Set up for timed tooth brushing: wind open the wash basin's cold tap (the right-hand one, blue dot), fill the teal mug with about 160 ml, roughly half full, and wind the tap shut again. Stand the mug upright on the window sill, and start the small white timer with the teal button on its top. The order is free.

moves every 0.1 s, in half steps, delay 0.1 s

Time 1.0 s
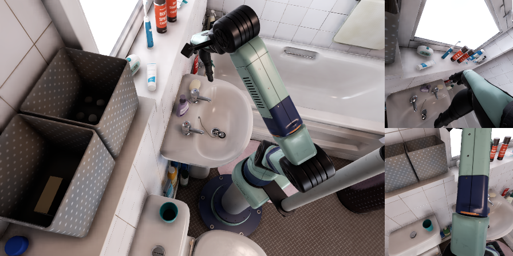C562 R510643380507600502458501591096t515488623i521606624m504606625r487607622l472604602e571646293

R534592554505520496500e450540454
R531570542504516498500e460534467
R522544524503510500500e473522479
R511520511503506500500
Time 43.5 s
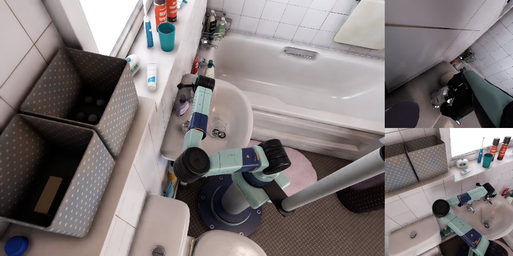C562 R513753437500600500495500600040t513516624i520573626m504571625r488567621l472570610e504693315

R496500502498522499500t509520496e497512498
R495500504498524499500t510519496e497512498
R495500504500518500500i500494499e496510499
R495500504500510500500t511518497e497506500
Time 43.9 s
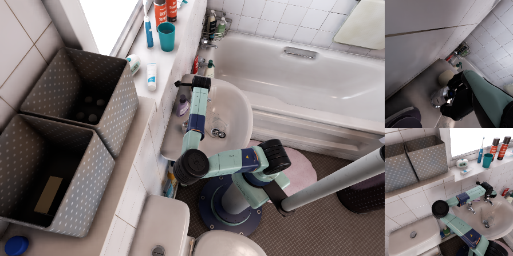C562 R514753437500600500508500600041t513516624i520573626m504571625r488567621l472570610e504694314

Rt508519497e498504503
Rt506521496i500493498
Rt505522495
Rt505523495m500498499
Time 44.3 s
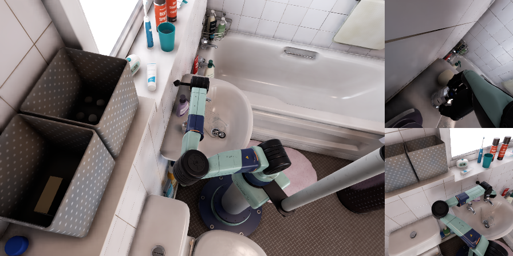C562 R513753437500600500510500599041t516516624i520573625m503571625r488567621l472570610e504695314

Rt505525494i500492498m500497499
Rt505526494i500491498
Ri500490498
Rt505521496i500491499
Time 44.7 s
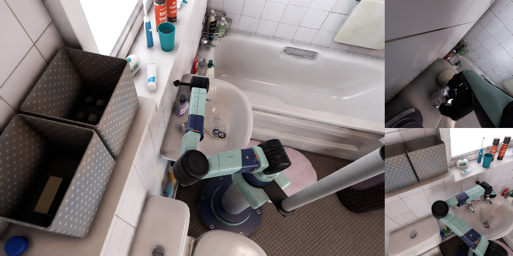C562 R513753437500600500510500599040t516517624i520573625m503571625r488567621l472570610e504695314

R498498506t502509499i500496500m500499500e502492504
R498494506t500499500i500501500m500501500r500501500l500501500e506482505
R498488503500496500500t500498500i500503500m500503500r500503500l500503500e514464505
R499480502498488499500t501497500i500506500m500505500r500505500l500505500e521450506
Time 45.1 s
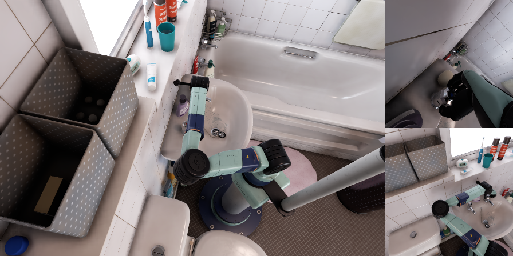C562 R513752437499600500510500599045t516513625i520574625m503572625r488568622l472571610e505692314

R500468500498478499500t500492500i500511500m500513500r500513501l501515500e528436506
R500456500498472499500r500513500e535428507
R501444498500464500500t499496500m501508500r500512500e545420507
R500434497500460500500t499501500l500504499
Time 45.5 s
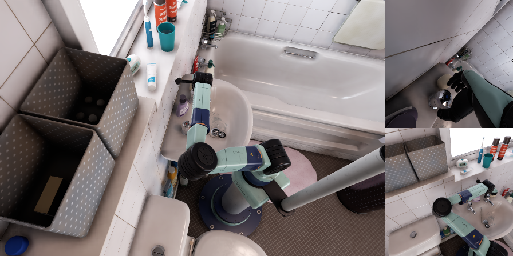C562 R513746437500600500497500600063t516506625i520584625m503584625r488581622l473585610e509683315

R499420494503458502500
R496404489506458505500t500502500
R493390482511462509500i501500500e577422478
R491382478513466510500e576434470
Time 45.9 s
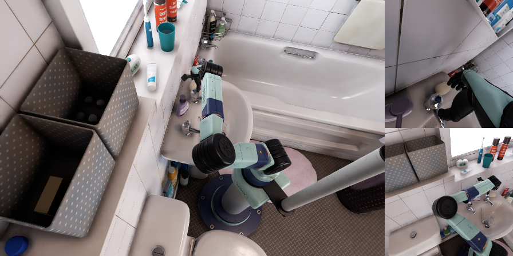C562 R512728436497600503468496595062t515508625i521585625m504585625r488586622l472588609e524663314

R489380474514470511500e574446466
R489378474513470513500e576450470
R489378474515470514500e573456473
R491378476515470514500e570460478
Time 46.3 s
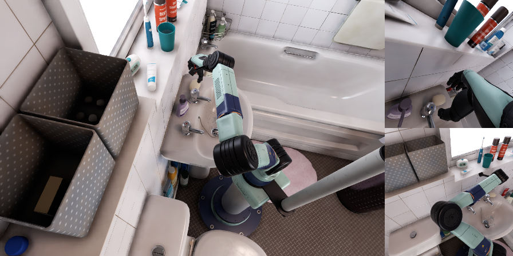C562 R510705431488599511451484586062t515508625i521585625m504585625r488586622l472588609e537654308

R488380476515470514500e566464483
R487382475513470513500e561468489
R475384473515470514500e555472494
R461388472515468514500e548476496
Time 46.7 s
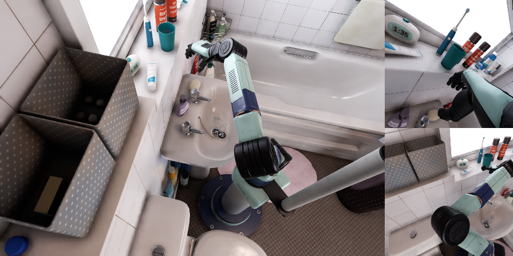C562 R507683427478596518438472573062t515508625i521585625m504585625r488586622l472588609e548648305

R439402471515468514500e539480502
R422416470513470513500
R402440470511474511500
R392458473510478510500e506492515
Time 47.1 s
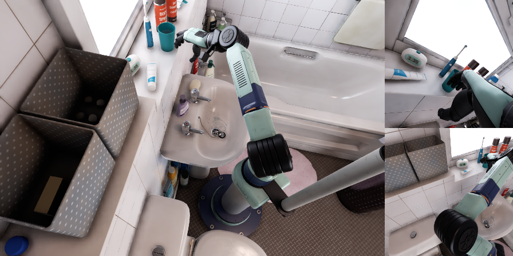C562 R496668423468592521429462559062t515508625i521585625m504585625r488586622l472588609e553645306

R383480476510482507500e491498518
R380492479510484507500e478502519
R377502479507486508500e471506521
R379506480507488508500e464510520
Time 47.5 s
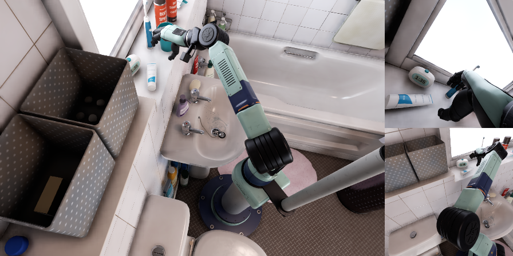C562 R471664418461589522424455547062t515508625i521585625m504585625r488586622l472588609e551645310

R391506482505488506500e460514520
R404506484505490506500
R426504488504492505500
R446504491
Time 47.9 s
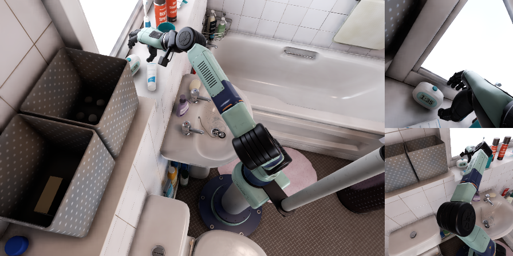C562 R453665415456587522422451540062t515508625i521585625m504585625r488586622l472588609e544647314

R471502495503498502500
R487502497
hold
hold
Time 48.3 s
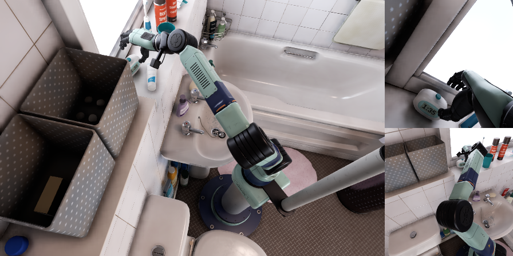C562 R449665415455587523422450539062t515508625i521585625m504585625r488586622l472588609e542648314

hold
Rt502501500i500502500
Rt525515500i501515498m500508501r500503500
Rt549538489i502531492m500526501r499512499l498506498
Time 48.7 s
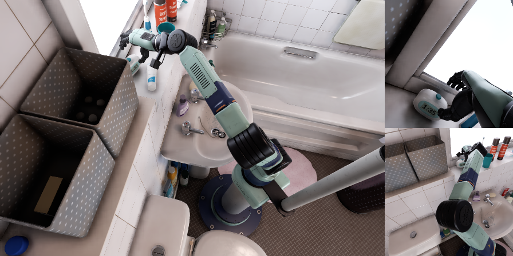C562 R449665415455587523423450539062t517509625i521586625m504586625r488586622l472588609e542648314

Rt551560472i504546480m500548491r497534494l495514495
Rt525571457i504541476m500551481r496550480l490527485
Rt494560459m500538478r496541478l491525482
Rt483535476i501509491r498522484l493519483
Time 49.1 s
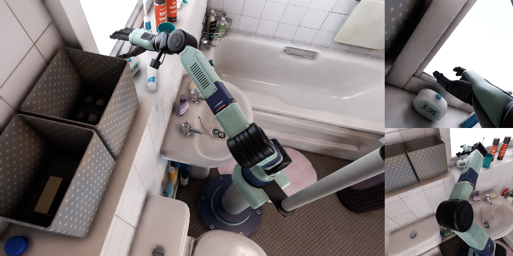C562 R449665415455587523423450539039t572589583i526640601m504646610r483636605l463614595e542648314

Rt492511492i500501498r499506494l497511487
Rt497497504i495484514m500485511r500497503l498505494
Rt494482512i491453528m500441522r501467519l501486510
Rt483469513i492423525m501404495r505419510l508445516
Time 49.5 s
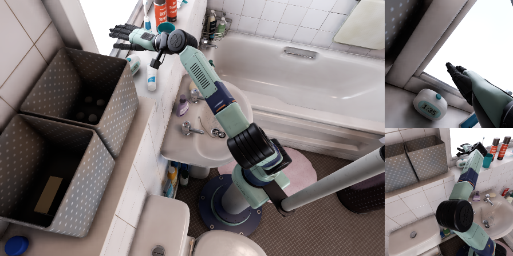C562 R449665415455587523423450539023t561598579i523632608m504641613r483639603l460622587e542648314

Rt471458503i497428510m502416459r507407469l515422490
Rt470463494i499458499m502456454r505438450l514438461
Rt478474492i501481496l512474462
Rt490489496i500491498m501498493r501498487l504496482
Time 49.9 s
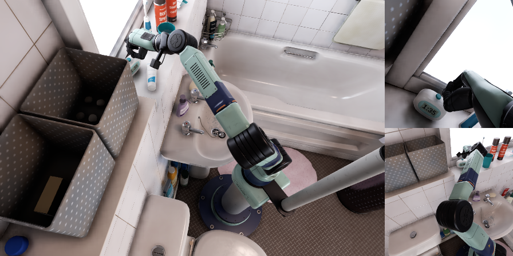C562 R449665415455587523423450539000t529553584i517554626m506545581r490540576l477539572e543648314

Rt496495498i500496499m500499495r500500494l501499494
R497500500i500498499l500501496
R494504501l500501497
R492506501t499499500m500500499
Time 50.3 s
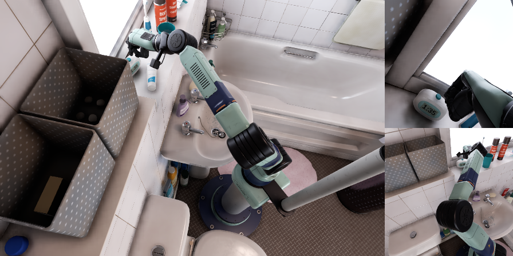C562 R448665415455587523423450539000t522544580i517547624m506543575r490540566l478539560e542648314

R492508501t499500500
R492508501
R492510501i500502501
R492510501
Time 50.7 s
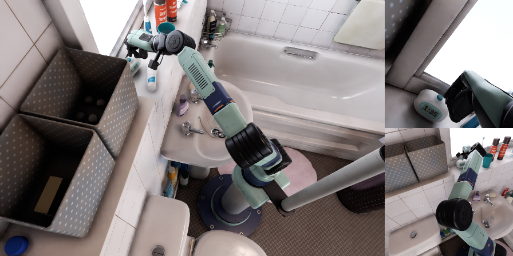C562 R447667415455587522423450539000t521544580i518546624m506543574r490540566l478539560e541649314

R492510501
R492510501
R494510501
R497510500
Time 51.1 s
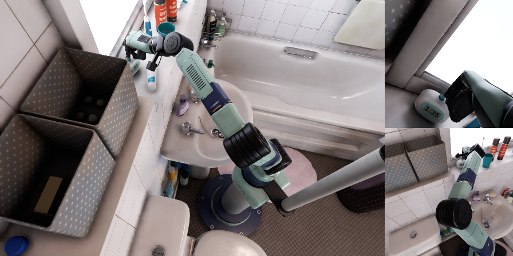C562 R445669415455587523422450539000t521544580i518548625m506543574r490540566l478539560e540650315

R500512500
R498512499
R500512500
R500510500
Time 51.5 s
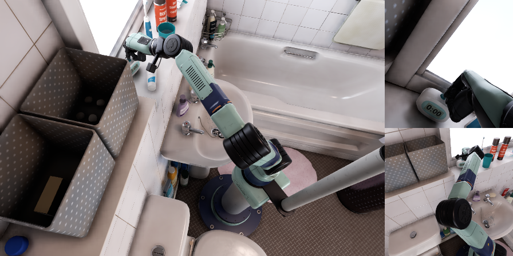C562 R445671415455587523423450539000t521544580i518548625m506543574r490540566l478539560e540650315

R500510500
R500500500
Ri499499500
hold
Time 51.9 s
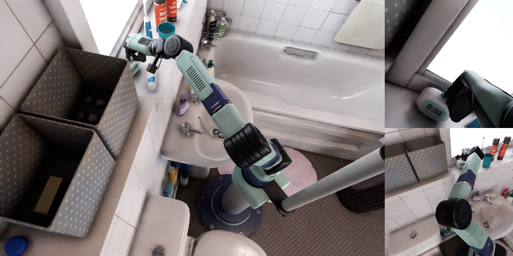C562 R445670415455586523423450539000t521544580i517549625m506543574r490540566l478539560e540649314

Ri500499499
Ri500498499
hold
R499490502
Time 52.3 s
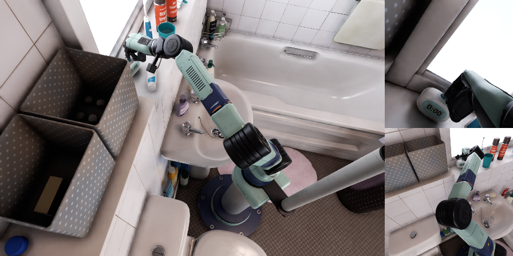C562 R445670415455587523423450539000t521544580i517549625m506543574r490540566l478539560e540649315

R500468500i500497499
R510446497i500497499
R532430492
R558434487
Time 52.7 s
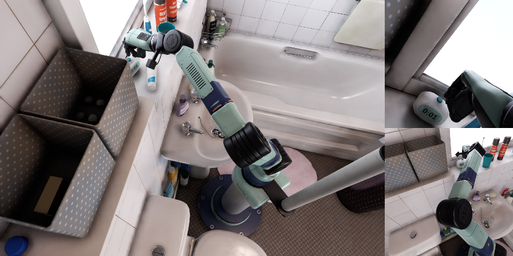C562 R447662415455587523423450539000t521544580i518546624m506543574r490540566l478539560e542649315

R587446481
R605460477i500501500e576472467
R612468475e575480462
R605472477i500500501e562488462
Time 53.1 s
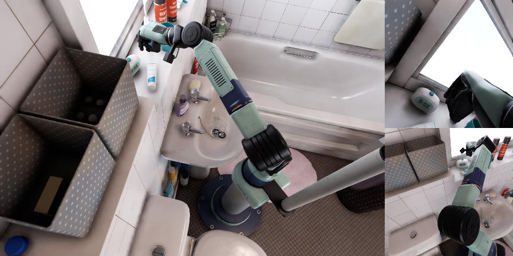C562 R462654411455586523423450539000t521544580i518546623m506543574r490540566l478539560e551645311

R593476481i500499500e547496465
R575480484e532500472
R555484487i500500501e519502479
R536490492e510502487
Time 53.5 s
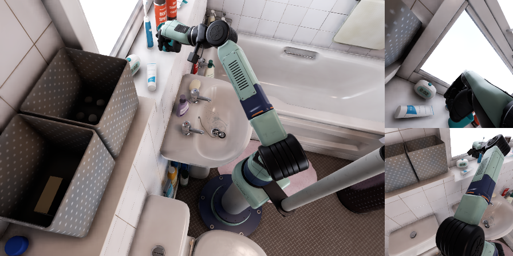C562 R478650407455586523423450539000t521544580i518546624m506543574r490540566l478539560e561643304

R518494496i500502501e502502494
hold
hold
hold
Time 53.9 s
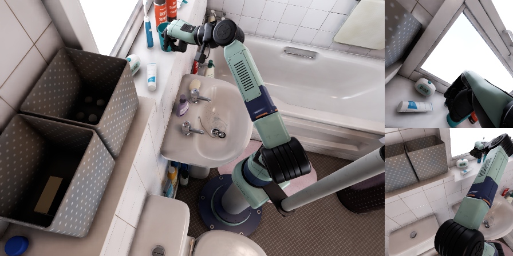C562 R482649407455587523423450539000t521544580i518548625m506543574r490540566l478539560e562644302

Rt500500501i499502500
Rt499499516i499515504m500501510r500499504l500500501
Rt497483536i500532504m499508529r500499521l501497512
Rt495455540i503547500m498535546r498523548l499508536
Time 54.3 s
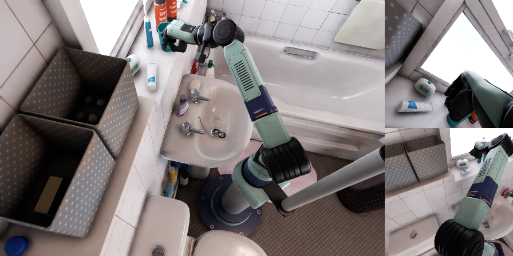C562 R482649407455587522423450539000t520542599i516563628m506544587r490538574l478538563e562644302

Rt496450526i504542496m498554538r498558549l495539546
Rt497461507i504529495m499548519r498560530l493561530
Rt499482498m500528504l496552506
Rm500514499r500518498l499526494
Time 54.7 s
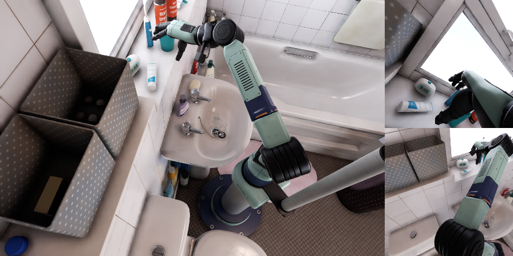C562 R482649407455587522422450539093t515491624i521602625m504597626r487595623l472586610e562644302

Rm500507499l501510495
hold
Rt500499500m500501500r500502500l499506497
hold
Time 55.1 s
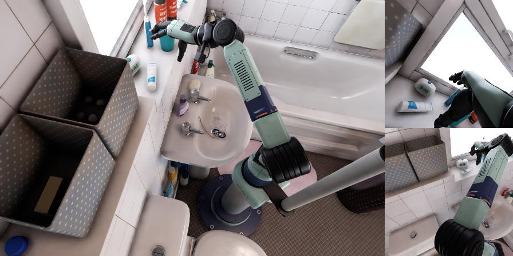C562 R482649407455587522423450539096t515488623i521604625m504606625r487606621l473602604e562644302

hold
hold
hold
hold
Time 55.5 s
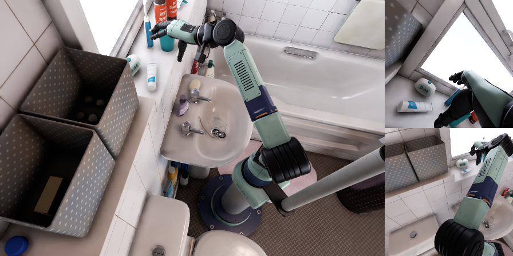C562 R482649407455587522423450539096t515488623i521604625m504607625r487607622l472604602e562644302

hold
hold
hold
hold
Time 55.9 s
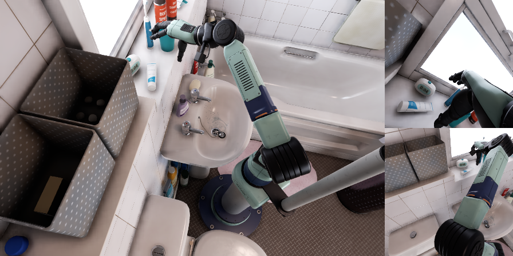C562 R482649407455587522423450539096t515488623i521604625m504607625r487607622l472604602e562644302

hold
hold
hold
hold
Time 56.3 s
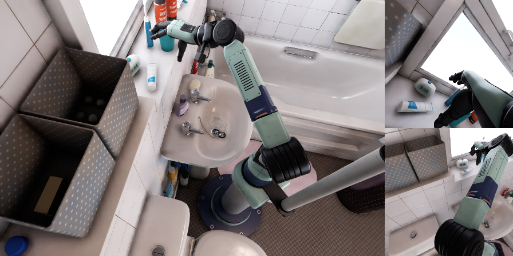C562 R482649407455587522423450539096t515488623i521604625m504607625r487607622l472604602e562644302

hold
hold
hold
hold
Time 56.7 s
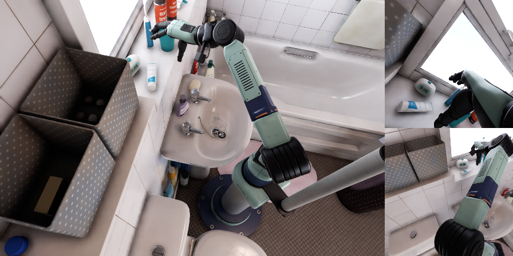C562 R482649407455587522423450539096t515488623i521604625m504607625r487607622l472604602e562644302

done
